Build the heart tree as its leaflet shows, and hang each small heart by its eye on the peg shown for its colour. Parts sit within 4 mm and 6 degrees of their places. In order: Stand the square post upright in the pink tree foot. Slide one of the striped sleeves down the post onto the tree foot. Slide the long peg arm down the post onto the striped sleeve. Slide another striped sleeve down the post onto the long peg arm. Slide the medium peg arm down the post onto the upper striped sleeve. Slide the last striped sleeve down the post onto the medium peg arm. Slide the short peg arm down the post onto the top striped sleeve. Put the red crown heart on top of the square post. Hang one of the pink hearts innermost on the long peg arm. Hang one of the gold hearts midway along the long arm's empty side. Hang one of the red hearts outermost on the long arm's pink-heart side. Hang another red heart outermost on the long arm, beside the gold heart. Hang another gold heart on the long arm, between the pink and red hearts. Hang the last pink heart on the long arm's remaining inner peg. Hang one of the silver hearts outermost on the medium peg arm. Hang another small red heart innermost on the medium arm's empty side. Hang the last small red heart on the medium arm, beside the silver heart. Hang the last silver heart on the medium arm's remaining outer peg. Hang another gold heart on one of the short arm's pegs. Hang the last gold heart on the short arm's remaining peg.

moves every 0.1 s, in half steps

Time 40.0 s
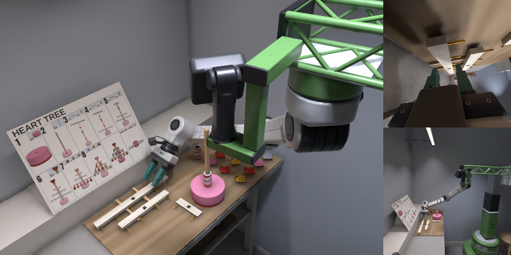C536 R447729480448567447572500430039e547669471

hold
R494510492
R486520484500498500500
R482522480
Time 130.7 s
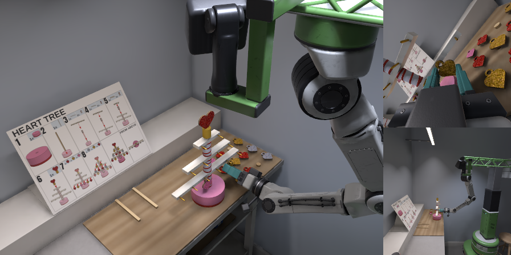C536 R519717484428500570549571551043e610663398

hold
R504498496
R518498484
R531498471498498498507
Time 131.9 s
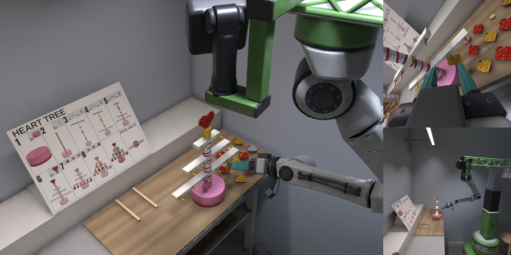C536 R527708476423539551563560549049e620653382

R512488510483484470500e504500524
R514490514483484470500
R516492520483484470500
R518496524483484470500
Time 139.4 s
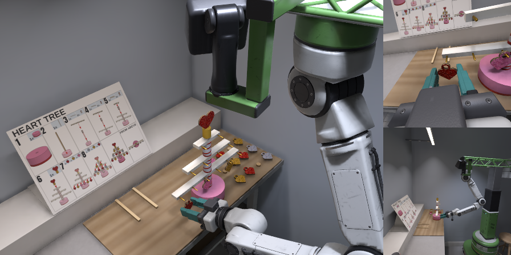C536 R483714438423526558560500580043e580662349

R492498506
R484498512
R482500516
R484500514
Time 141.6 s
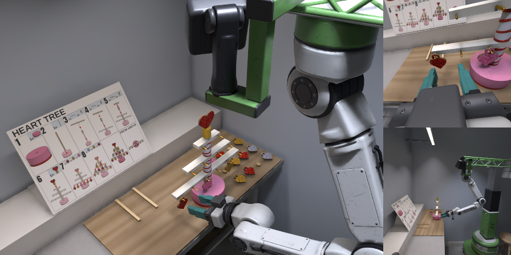C536 R492716442424533557560501580049e586661352

R587510568486500484500
R585512574484500482500
R584512578482502480500
R580512578480504478500
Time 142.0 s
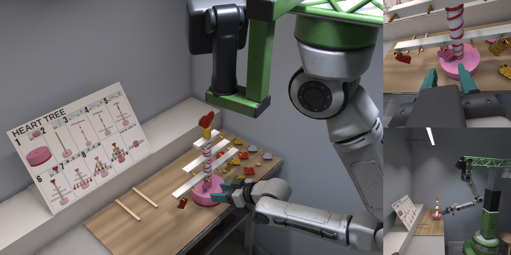C536 R510719458430549551561504579049e604661368

R578512580475504474500
R572510579473502473500
R561508573473502473500
R553510567473502473500
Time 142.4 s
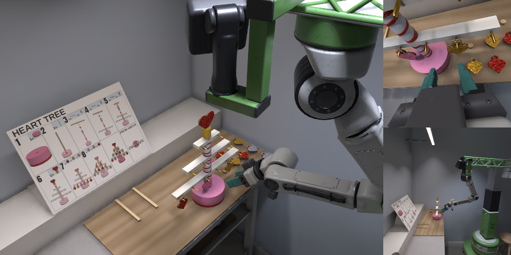C536 R525721474442571540563507577049e616658390

R547510561473502471500
R545508559473502471500
R545506559473504471500
R545506559473504471500e494484600
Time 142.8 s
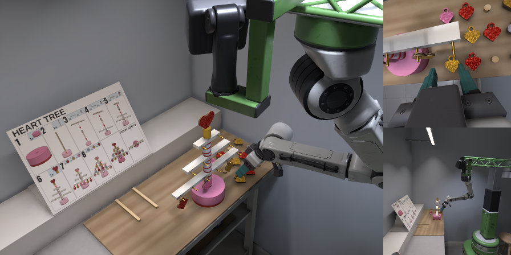C536 R535723487460588525566509574049e618656410

R543506557473502473500
R541510555473502473500
R537514553475502474500
R527522541482500480500
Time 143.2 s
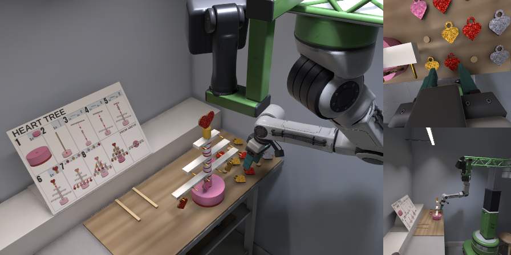C536 R543725498477597507569511572049e615652431

R510530522490500490500
R500528506498500496500
R498514502
hold
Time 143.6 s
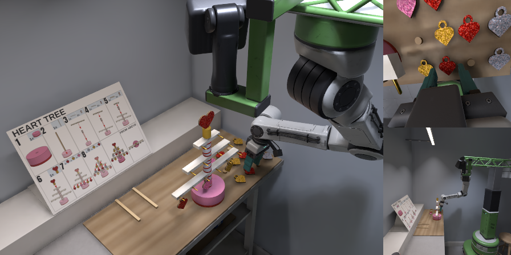C536 R544730500480598505569511572049e612652436

R500500500
hold
R498508500
R496524500
R494534500
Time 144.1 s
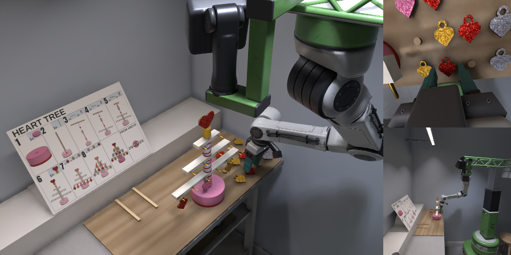C536 R543733500480598505569510572049e611653436

R494532500
R494522500
R498510500
hold
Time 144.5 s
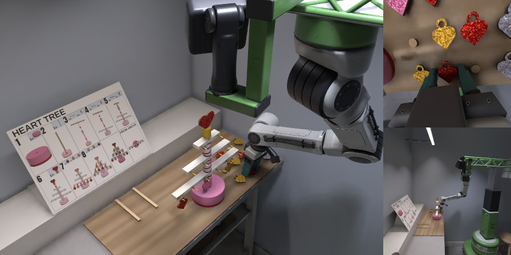C536 R542737500480598505569510572049e608655436

hold
R500500500500502500489
hold
hold
hold
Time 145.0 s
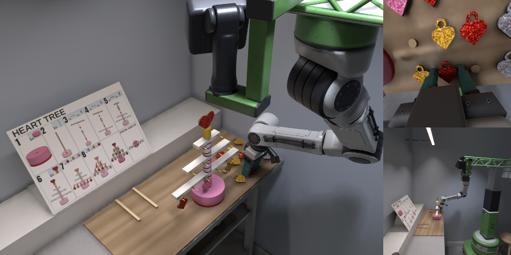C536 R542738500480598505570510571044e608655436

hold
hold
R500486500500500500494
R500464498502500502500
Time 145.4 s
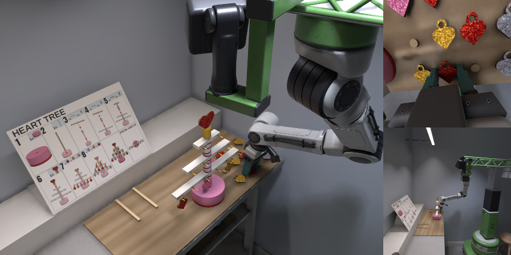C536 R542737500480598505570510571043e609655436

R498452498508500508500
R496458496516500518500e533494459
R494472494523500526500
R494482492525500528500
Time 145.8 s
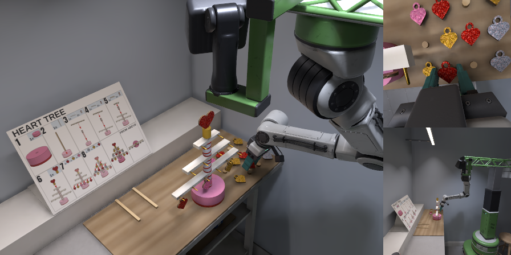C536 R542728499467593518568510572043e615654428

R492488492527500527500
R494490494527500527500
R496490492527500529500
R494488492527498529500
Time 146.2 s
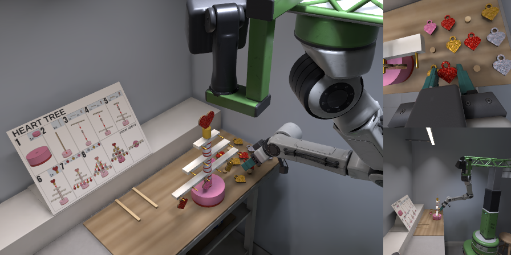C536 R540725498449579535566509574043e618656412

R494488492527500527500
R496488490527500527500
R496488490527500527500
R498488490527500527500
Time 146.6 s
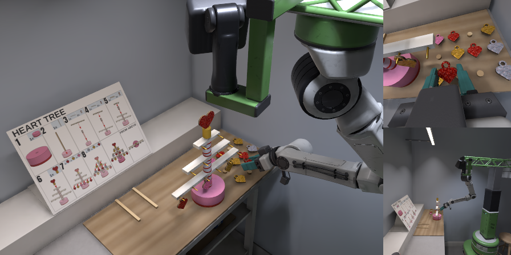C536 R539723496437561548565507576043e620656402

R496488490525500530500
R496486490527500529500
R498484490527500527500
R498484490527500527500
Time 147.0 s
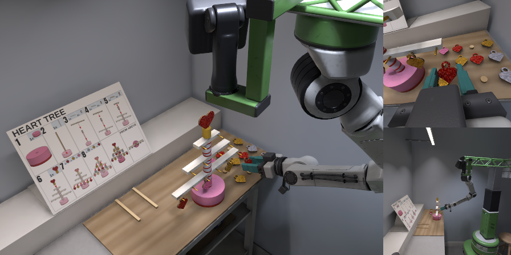C536 R538720494426534558563505577043e624651403

R498484490527500527500
R500484488527500527500
R498482486527498529500
R498484488527498529500
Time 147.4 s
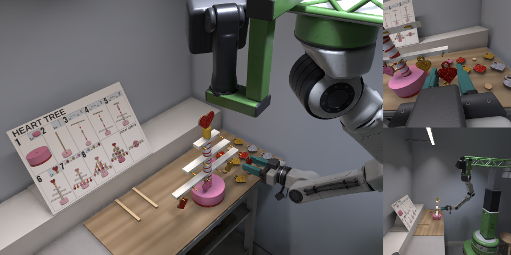C536 R538717491422510562562503578043e624650410

R498484490527500527500
R498486490525502526500
R492488498518500520500
R480494510510500512500
